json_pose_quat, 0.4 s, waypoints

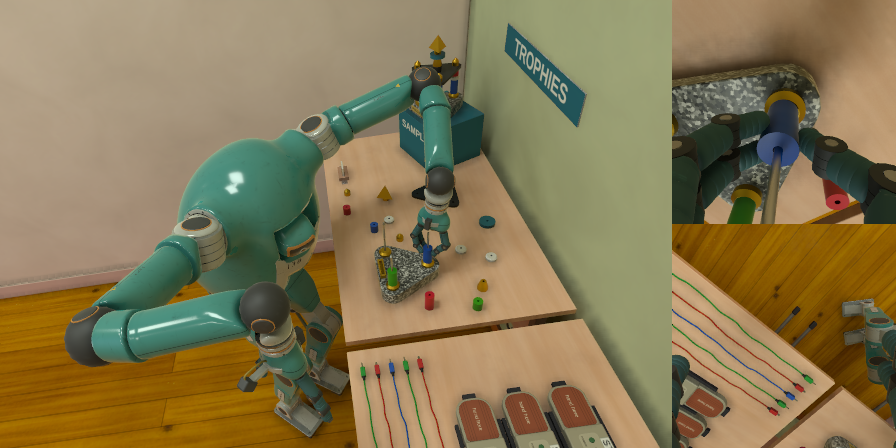R 432 -382 307, 0 1 -100, -99 14 0, 126, tips 0 -75 146, 12 74 147, -12 74 147. L 415 222 99, -7 -8 -99, 99 -8 -6, 17, tips 0 17 145, 12 -18 146, -12 -18 146. Base. Camera 791 -642 1056, -47 58 -66, 83 54 -11
{"right": {"position": [0.432, -0.382, 0.307], "rotation": [0.004, -0.656, 0.755, 0.002], "gripper": 0.126, "thumb": [0.000, -0.075, 0.146], "index": [0.012, 0.074, 0.147], "middle": [-0.012, 0.074, 0.147]}, "left": {"position": [0.415, 0.222, 0.099], "rotation": [0.008, 0.732, 0.679, -0.054], "gripper": 0.017, "thumb": [0.000, 0.017, 0.145], "index": [0.012, -0.018, 0.146], "middle": [-0.012, -0.018, 0.146]}, "base": [0.000, 0.000, 0.000]}

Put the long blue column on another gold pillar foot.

{"right": {"position": [0.433, -0.382, 0.307]}, "left": {"position": [0.415, 0.222, 0.100], "gripper": 0.021, "thumb": [0.000, 0.019, 0.145], "index": [0.012, -0.020, 0.146], "middle": [-0.012, -0.021, 0.146]}}
